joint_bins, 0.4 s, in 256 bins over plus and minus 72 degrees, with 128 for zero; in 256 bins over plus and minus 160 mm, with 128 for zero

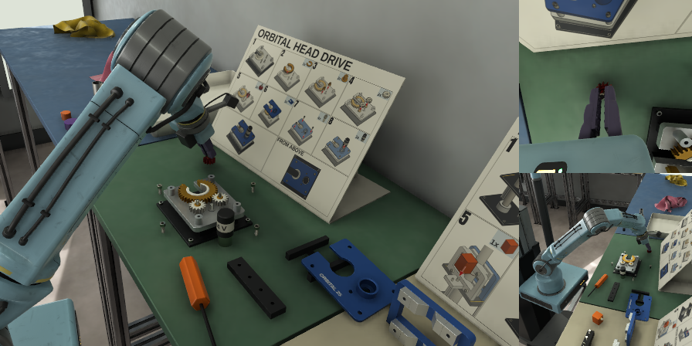R joints -12 43 53 98 -83 55 -122, 504 404 42, 40 17 -90, 39 -92 0, 6. Torso joints 423. Base. Camera 221 -458 542, 36 77 -52, 92 -40 5

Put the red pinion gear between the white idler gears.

153 112 141 149 137 120 124 1 128 128 128 128
